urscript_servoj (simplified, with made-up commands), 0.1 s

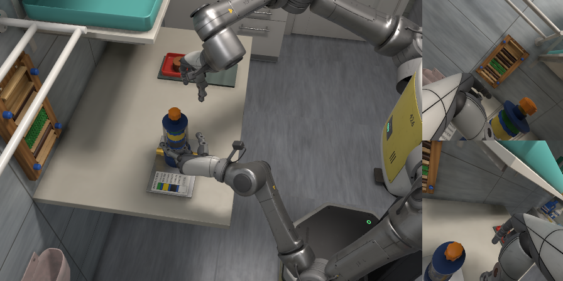R joints 108 29 -79 67 -107 103 -80, 690 -5 278, 2 0 -100, 70 -71 1, 39, tips 12 13 134, 17 90 135, 7 47 77, -11 43 69. L joints 24 21 -27 116 -4 -51 117, 701 92 166, 56 -80 -20, -82 -57 1, 62, tips 10 3 134, 16 -105 135, 7 -46 78, -11 -44 68. Torso joints 655. Camera 500 747 1033, 11 -61 -79, -98 -21 3
right: servoj([1.8851, 0.5082, -1.3771, 1.1729, -1.8726, 1.8023, -1.3893])
right: rq_move(160)
right: set_thumb([0.012, 0.013, 0.134])
right: set_index([0.017, 0.090, 0.135])
right: set_middle([0.007, 0.047, 0.077])
right: set_ring([-0.011, 0.043, 0.069])
left: servoj([0.4163, 0.3722, -0.4773, 2.0241, -0.0783, -0.8881, 2.0419])
left: rq_move(102)
left: set_thumb([0.010, 0.003, 0.134])
left: set_index([0.016, -0.105, 0.135])
left: set_middle([0.007, -0.046, 0.078])
left: set_ring([-0.011, -0.044, 0.068])
set_torso([0.655])

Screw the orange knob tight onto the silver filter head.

right: servoj([1.9145, 0.6489, -1.4287, 1.3762, -1.7931, 1.7606, -1.3768])
right: rq_move(142)
right: set_thumb([0.011, 0.008, 0.134])
right: set_index([0.016, 0.094, 0.135])
right: set_middle([0.007, 0.047, 0.079])
right: set_ring([-0.011, 0.043, 0.071])
left: servoj([0.3783, 0.4365, -0.4512, 2.1035, -0.0295, -0.9048, 2.0395])
left: rq_move(101)
left: set_thumb([0.009, 0.003, 0.134])
left: set_index([0.016, -0.104, 0.135])
left: set_middle([0.007, -0.047, 0.079])
left: set_ring([-0.011, -0.044, 0.071])
set_torso([0.654])
